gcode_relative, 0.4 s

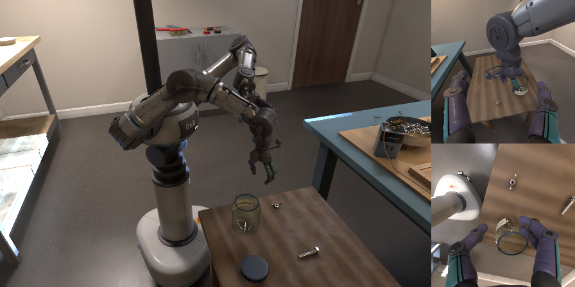R 406 -82 794, 2 2 -100, 94 -34 1, 40, tips 0 -26 96, 8 25 97, -8 25 97. L 352 2 934, 59 -74 -32, -81 -56 -18, 83, tips 0 50 96, 8 -49 97, -8 -49 97. Camera 605 -685 1293, -42 74 -53, 87 49 -2

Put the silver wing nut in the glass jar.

T1 G91 G1 X35.9 Y31.1 Z-71.2 A1.0 B0.3 C-20.4 S39.5
